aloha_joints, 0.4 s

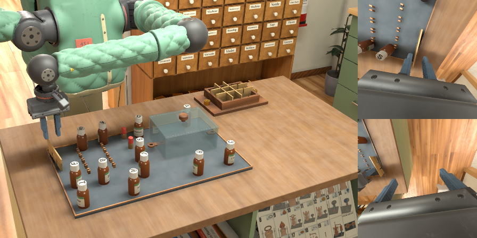R joints 0 111 11 107 113 -93 19, 598 -620 284, 0 0 -100, 0 -100 0, 110. L joints 99 -6 -92 89 99 -87 -88, 605 -360 115, 0 0 -100, -4 -100 0, 26. Torso joints 528. Base. Camera 1794 -727 861, -71 50 -50, 56 83 4
[1.735, -0.107, -1.599, 1.545, 1.725, -1.527, -1.534, 0.24, -0.004, 1.937, 0.184, 1.864, 1.966, -1.624, 0.339, 1.00, 0.528, 0.000, 0.000, 0.000]

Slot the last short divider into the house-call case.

[1.723, -0.107, -1.609, 1.549, 1.713, -1.517, -1.530, 0.24, -0.004, 1.937, 0.184, 1.864, 1.966, -1.624, 0.338, 1.00, 0.529, 0.000, 0.000, 0.000]
